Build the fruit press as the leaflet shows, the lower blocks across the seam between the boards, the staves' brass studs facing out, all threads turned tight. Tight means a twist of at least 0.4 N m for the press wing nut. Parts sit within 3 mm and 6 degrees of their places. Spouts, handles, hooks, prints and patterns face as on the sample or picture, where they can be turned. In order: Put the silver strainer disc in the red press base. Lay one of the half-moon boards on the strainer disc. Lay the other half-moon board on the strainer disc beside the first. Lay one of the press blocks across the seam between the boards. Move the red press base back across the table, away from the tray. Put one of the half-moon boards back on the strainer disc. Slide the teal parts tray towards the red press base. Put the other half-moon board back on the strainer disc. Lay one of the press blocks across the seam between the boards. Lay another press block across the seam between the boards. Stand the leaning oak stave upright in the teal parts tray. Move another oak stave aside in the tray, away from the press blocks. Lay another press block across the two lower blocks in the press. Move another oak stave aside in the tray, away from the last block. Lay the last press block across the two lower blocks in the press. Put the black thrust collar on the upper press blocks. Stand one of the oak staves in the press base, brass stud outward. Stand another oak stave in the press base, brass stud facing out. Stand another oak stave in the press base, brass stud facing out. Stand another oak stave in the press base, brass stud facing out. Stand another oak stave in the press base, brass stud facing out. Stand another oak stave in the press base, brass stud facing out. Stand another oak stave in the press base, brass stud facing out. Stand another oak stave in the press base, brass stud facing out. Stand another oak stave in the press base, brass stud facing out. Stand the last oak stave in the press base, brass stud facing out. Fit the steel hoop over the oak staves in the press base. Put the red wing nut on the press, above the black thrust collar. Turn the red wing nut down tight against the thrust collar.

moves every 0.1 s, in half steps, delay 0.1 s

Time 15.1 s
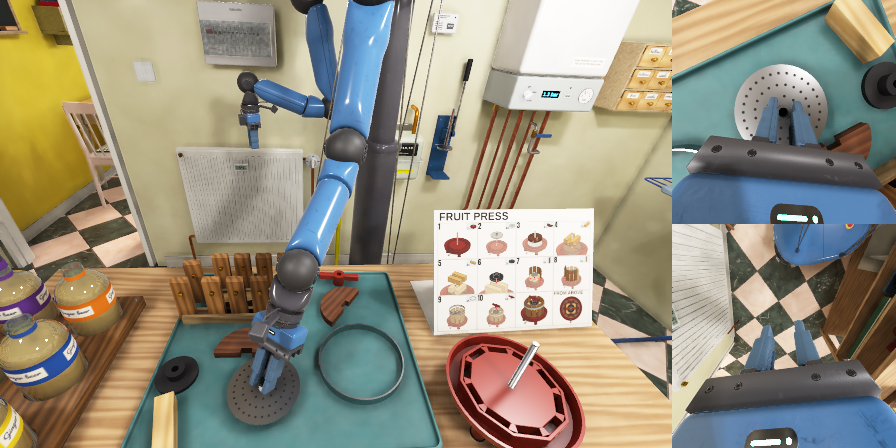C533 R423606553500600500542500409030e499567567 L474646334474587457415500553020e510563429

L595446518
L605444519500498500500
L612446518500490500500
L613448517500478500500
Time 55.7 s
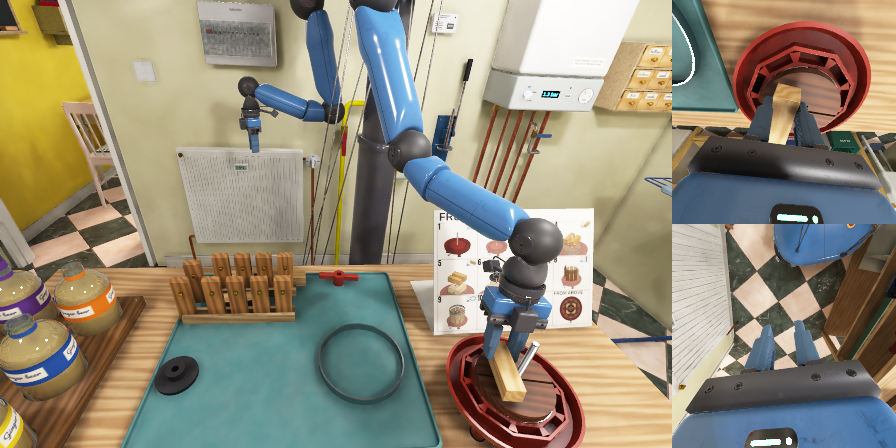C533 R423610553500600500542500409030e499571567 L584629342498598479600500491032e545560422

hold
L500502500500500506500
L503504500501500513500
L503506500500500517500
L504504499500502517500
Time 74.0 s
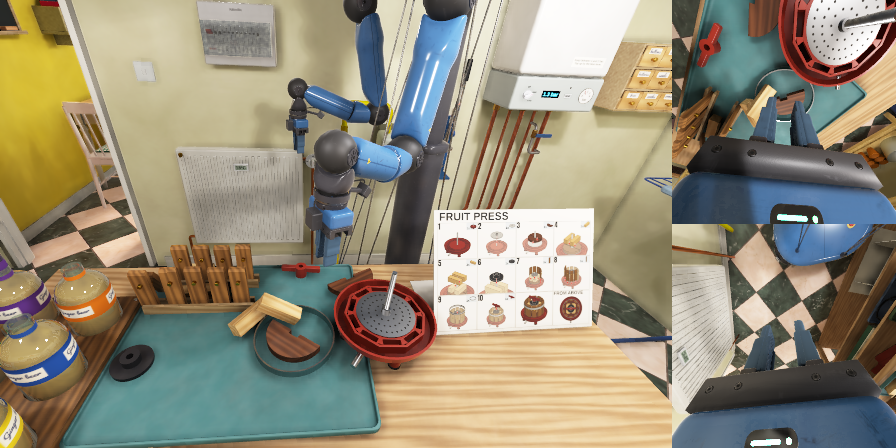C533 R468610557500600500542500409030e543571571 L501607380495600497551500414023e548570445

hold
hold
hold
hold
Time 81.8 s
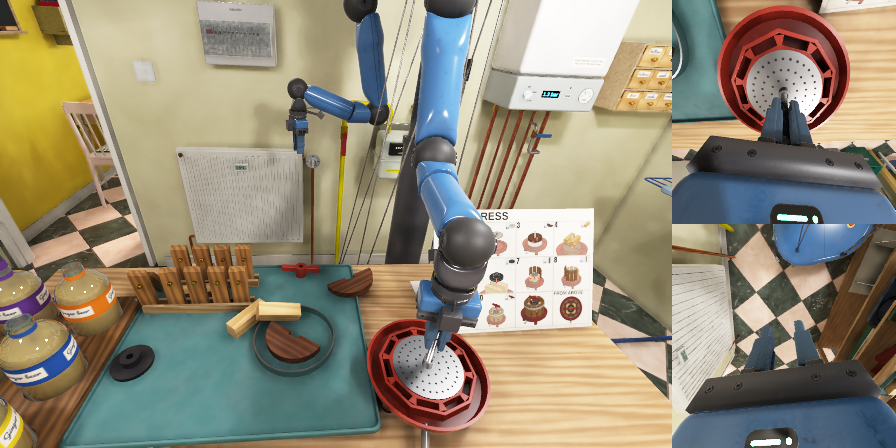C533 R467610556500600500542500409030e543571571 L553626344500600501599500483012e560563425

hold
L514472503499498501500
L528472500
L540474497499496501500
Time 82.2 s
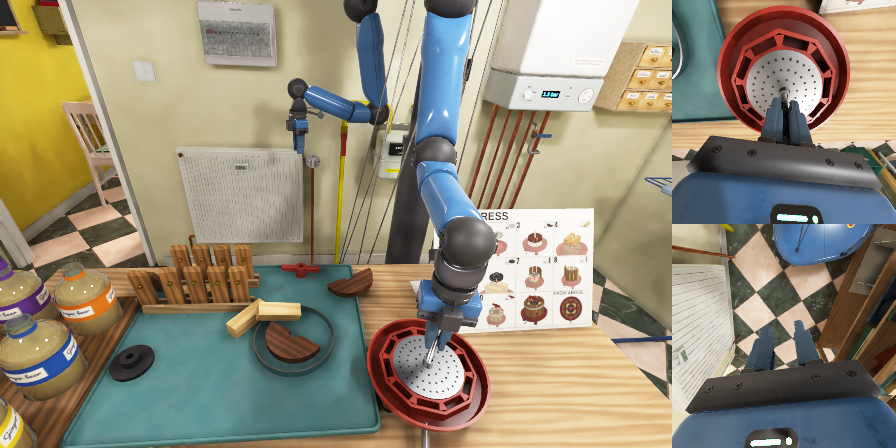C533 R467610556500600500542500409030e543571571 L553626344500600501599501484012e561563425

L542474497
L541474498499496501500
L538474498499496501500
L537478500499496501500
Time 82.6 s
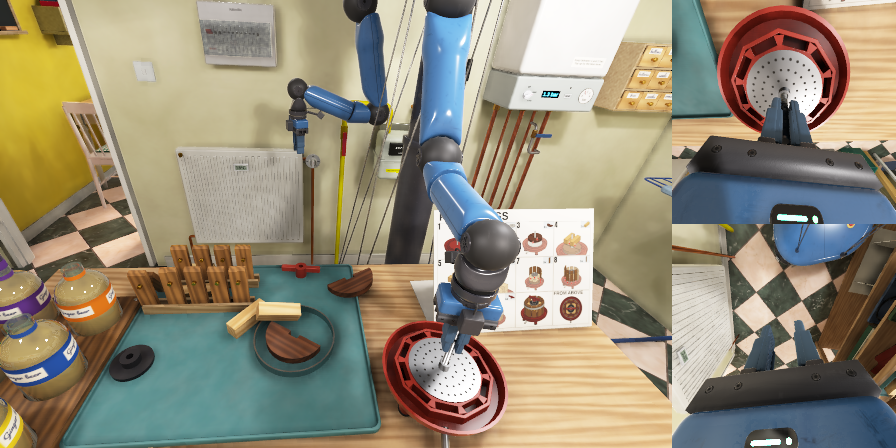C533 R467610556500600500542500409030e543571571 L561626343500600500599500486012e563563423

L537478500499496501500
L535476498499496501500
L537478497499496501500
L540478497499496501500
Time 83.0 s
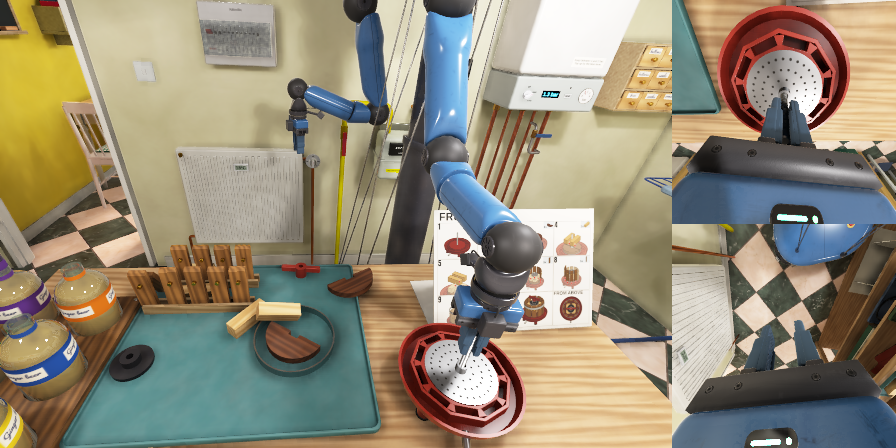C533 R467610556500600500542500409030e543571571 L569626342500600501599500489012e566562422

L538478498499496501500
L538478498499496501500
L538478498499496501500
L538478498499496501500
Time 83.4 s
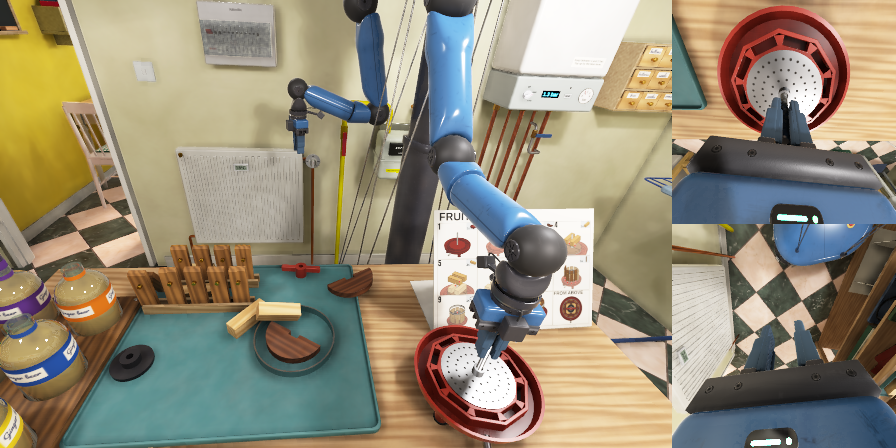C533 R467610556500600500542500409030e543571571 L577626340500600501600500492012e569561420

L535478498499496501500
L535478498499496501500
L535480498
L524482501499498501500
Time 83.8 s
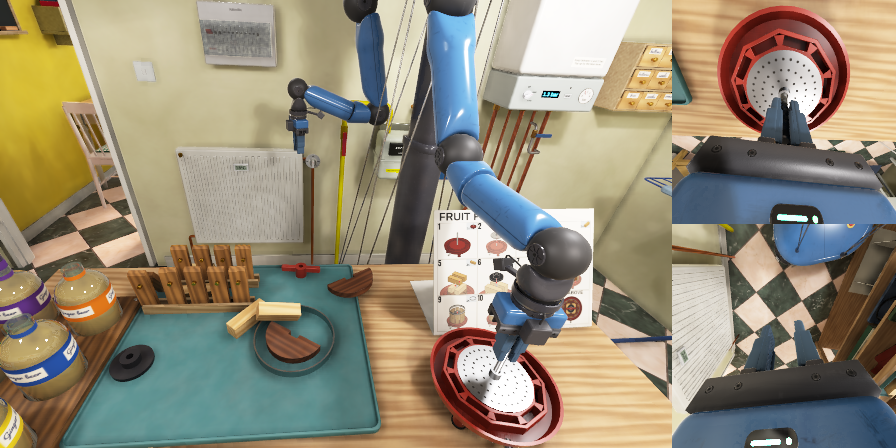C533 R467610556500600500542500409030e543571571 L585626339500600501600500494012e572559418

L511484503
hold
hold
hold
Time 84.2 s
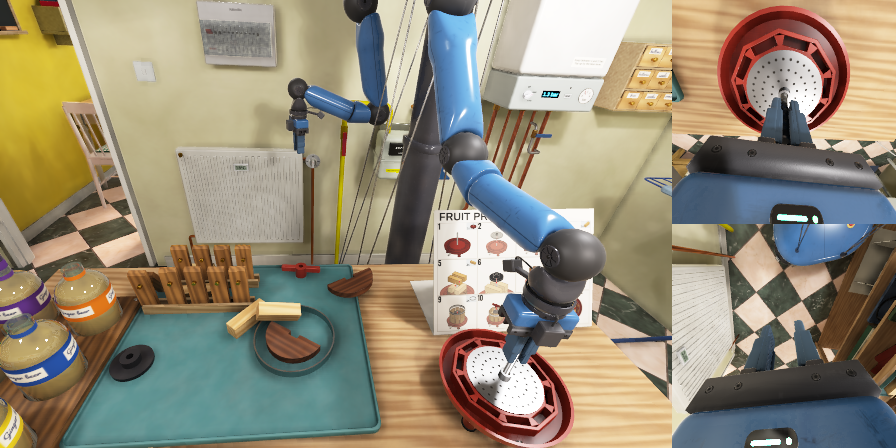C533 R467610556500600500542500409030e543571571 L588626339500600501600500495012e574558417

hold
L500478506
hold
hold
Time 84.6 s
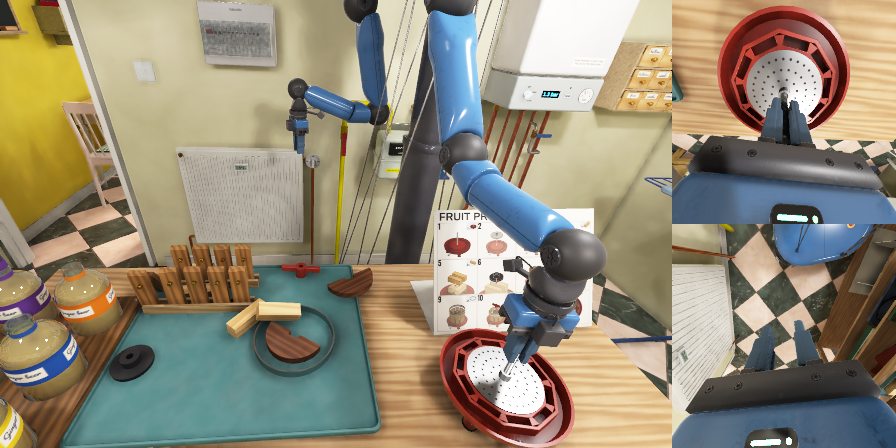C533 R467610556500600500542500409030e543571571 L588626339500600501600500495012e574559418

hold
L499476507
hold
hold
hold
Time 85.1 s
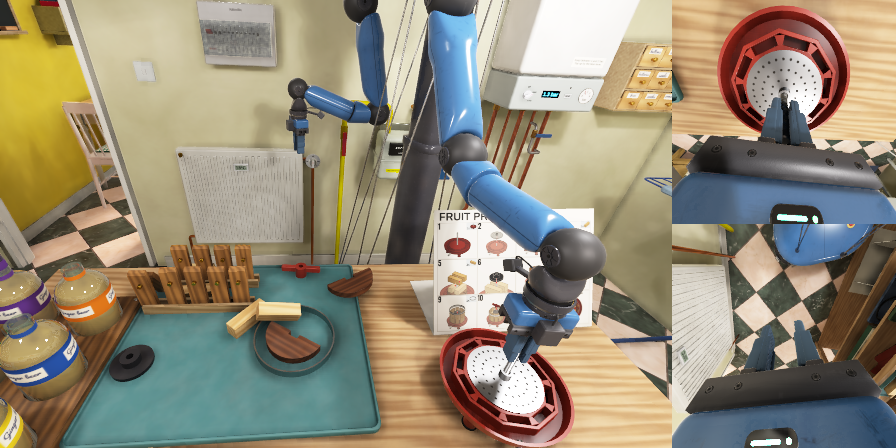C533 R467610556500600500542500409030e543571571 L588626339500600501600500495012e574559418

L499494504500500500539
hold
hold
L499500507500500500500
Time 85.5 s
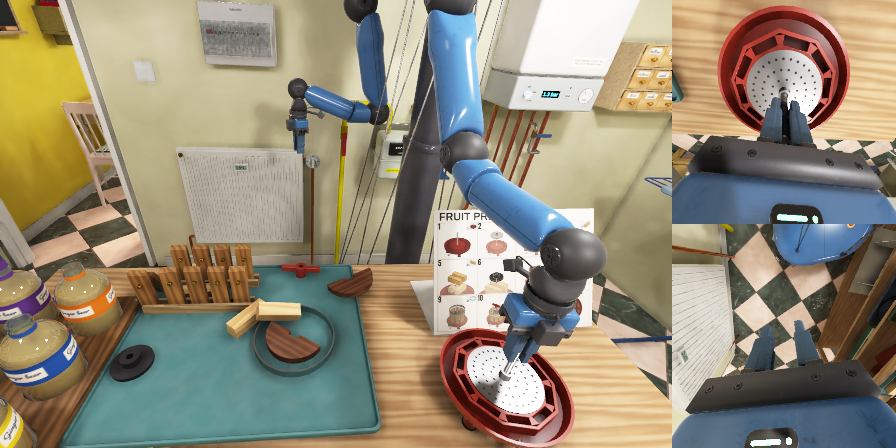C533 R467610557500600500542500409030e543571571 L588625339500600500600500495020e574558417

L499508504
hold
hold
hold
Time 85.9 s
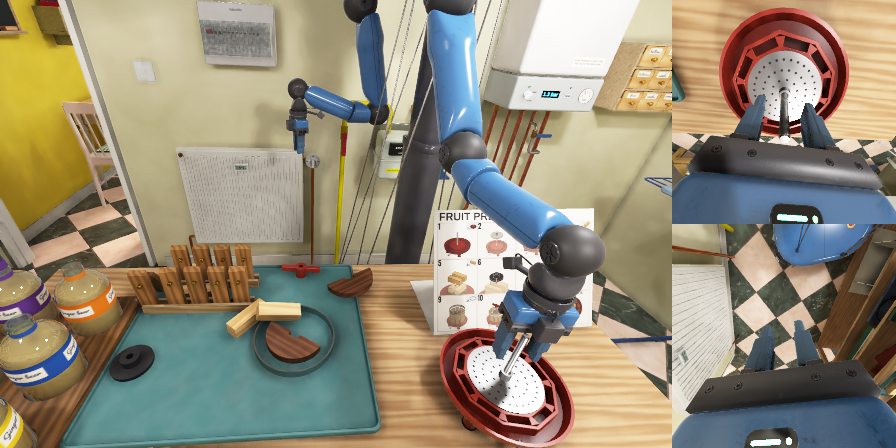C533 R467610557500600500542500409030e543571571 L588625339500600500600500495051e574559418

hold
hold
L500498500
L500488497
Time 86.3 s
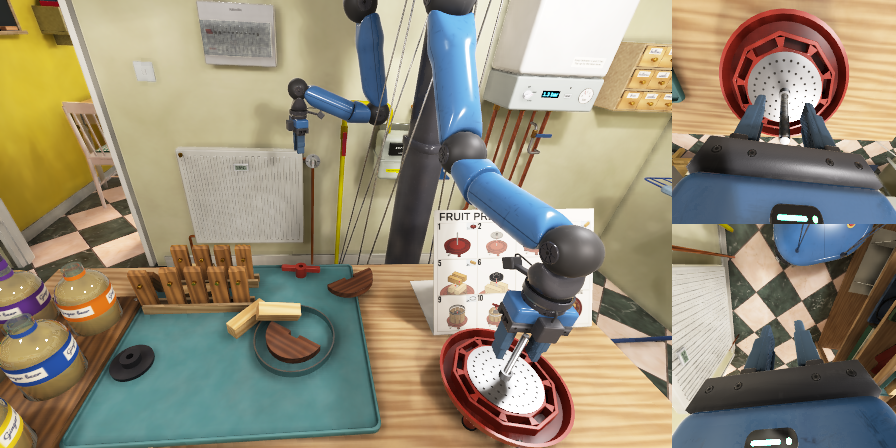C533 R467610557500600500542500409030e543571571 L588625340500600500600500495051e574559418

L499476496
L499464499
L500456500
L500450500
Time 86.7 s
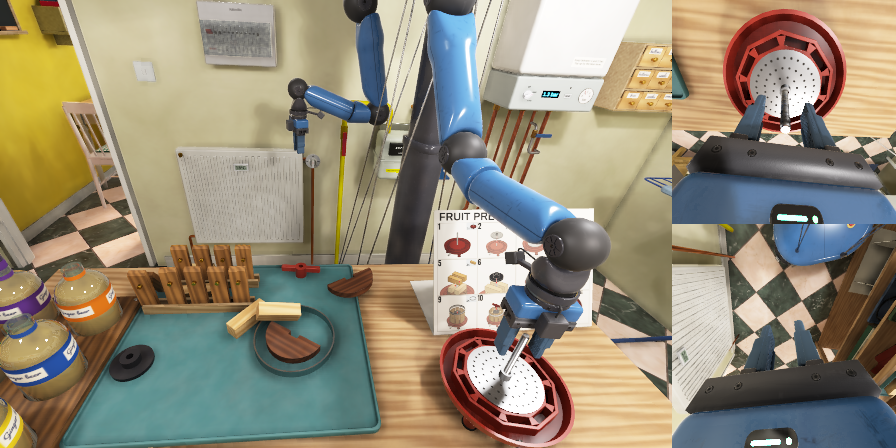C533 R467610556500600500542500409030e543571571 L588620339500600500600500495051e574559418

L499450501
L496458504
L490472510500500500530
L477486523
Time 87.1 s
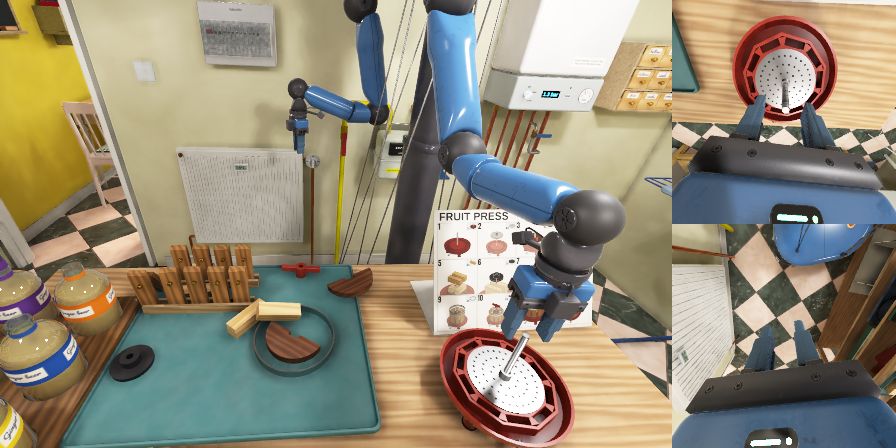C533 R467610557500600500542500409030e543571571 L588610340500600500600500495051e573559418

L463496534
L449504548503502500500
L438510560504508499500
L425516570507520499500
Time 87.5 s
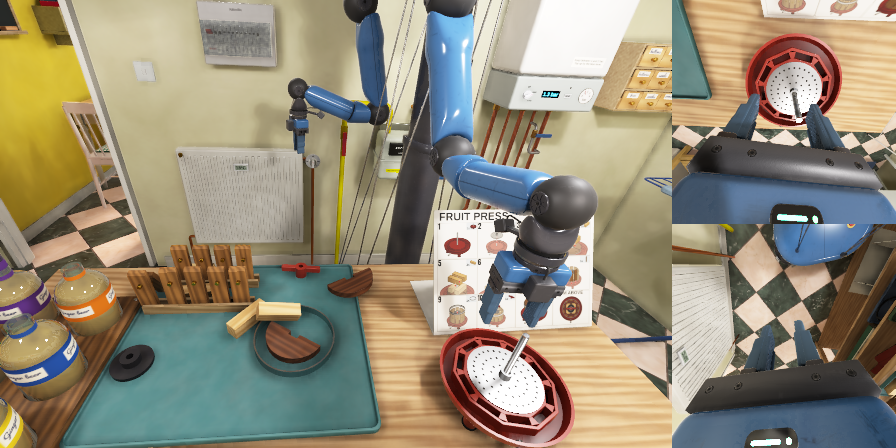C533 R467610557500600500542500409030e543571571 L580609347500600501600500495073e570563425

L417522578513532499500
L414532578517540494500
L414540575517544491500
L414548570517546491500
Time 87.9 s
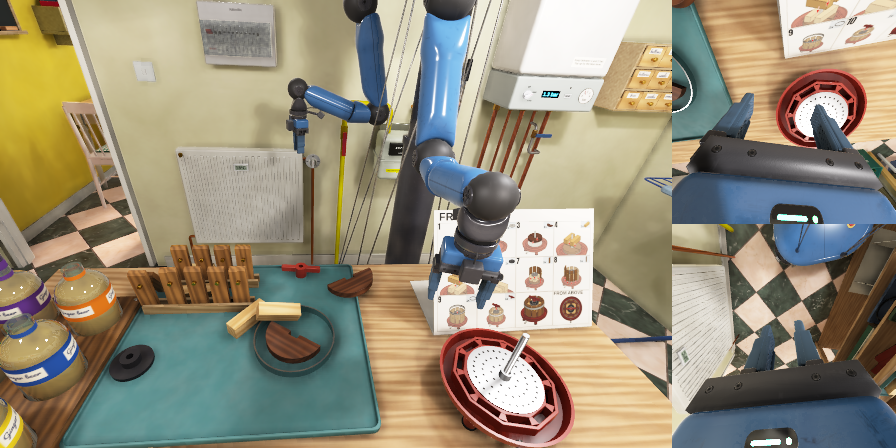C533 R467610557500600500542500409030e543571571 L562614363504600508596498473081e563569437

L414552567518548490500
L417548570517550489500
L418542574514550486500
L420542575511548486500
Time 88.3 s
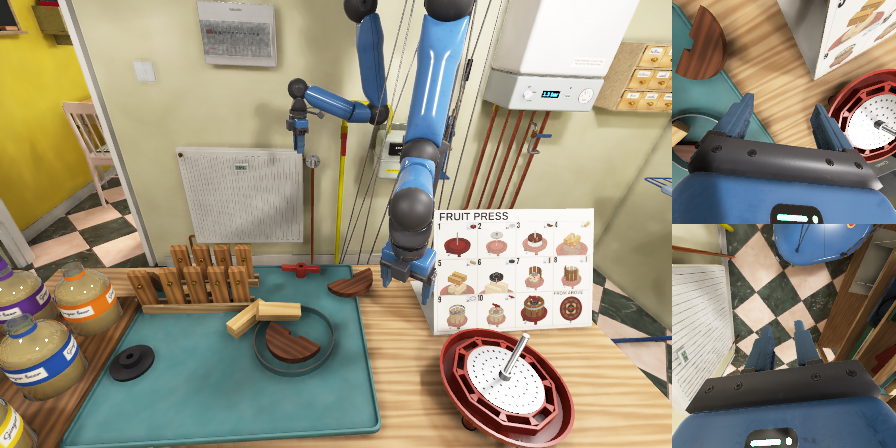C533 R467610557500600500542500409030e543571571 L543625378517597517580497440081e557571444

L423542575511544486500
L425546575510538487500
L428550570507534490500
L441548557504522493500
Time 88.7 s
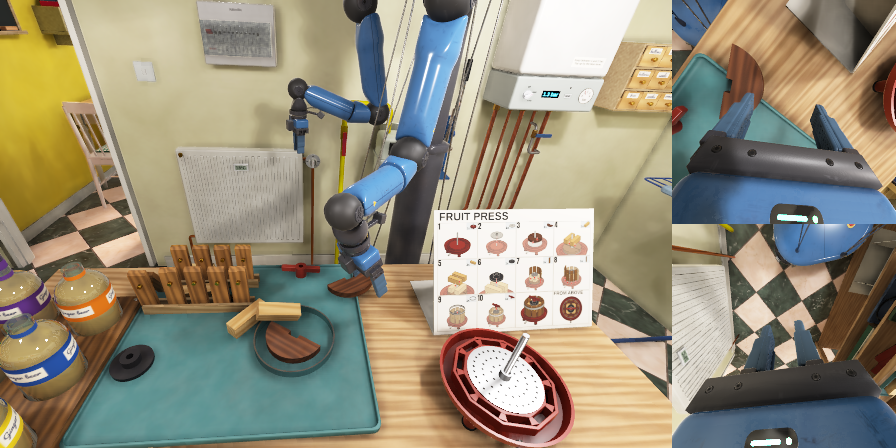C533 R467610557500600500542500409030e543571571 L526634395534592517554495416081e551572450

L453542541503510497500
L473534524
L487526510
L494514503
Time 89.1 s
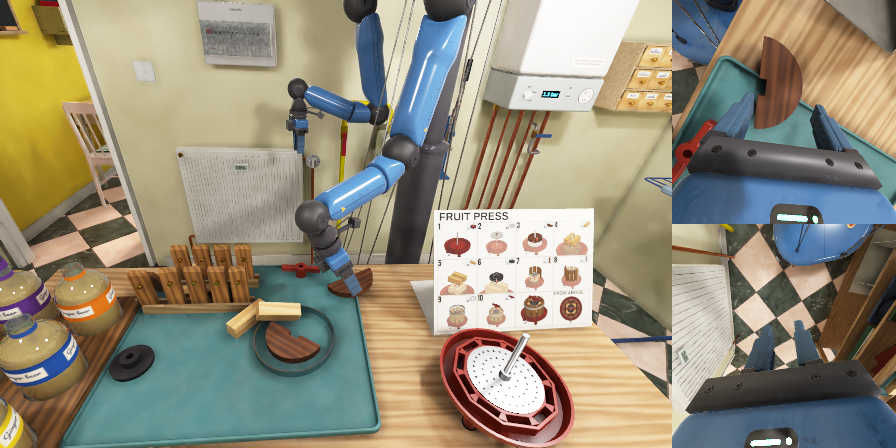C533 R467610557500600500542500409030e543571571 L515644404540591514544495410081e547571451

L499506501499500501500
L499502501
hold
hold
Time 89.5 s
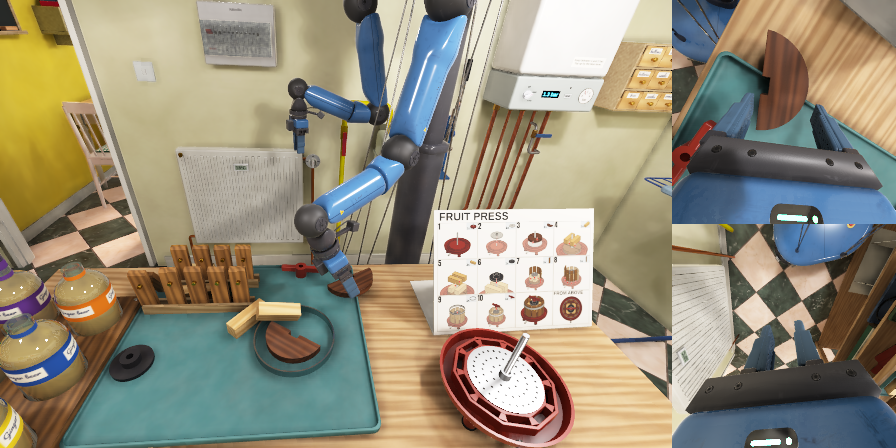C533 R467610557500600500542500409030e543571571 L515646405539591514544495410081e546571451

hold
L501512501
L503524503
L501524501
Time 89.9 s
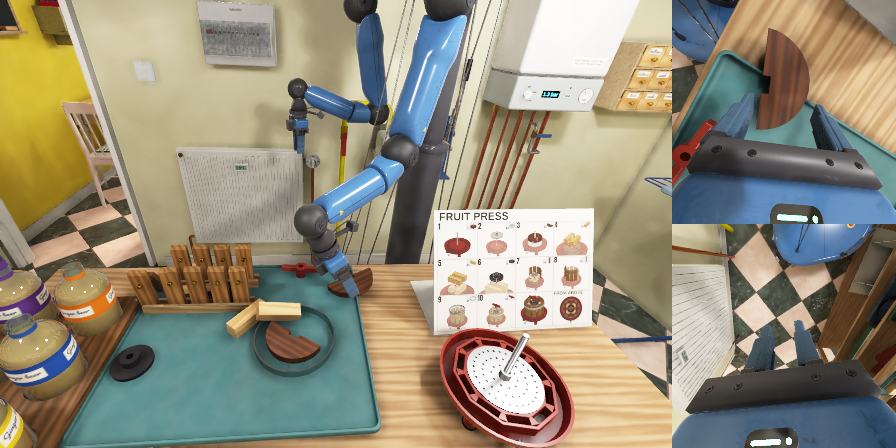C533 R467610557500600500542500409030e543571571 L514647405539591514544495411081e546571450

L499516501
L499508501
hold
hold
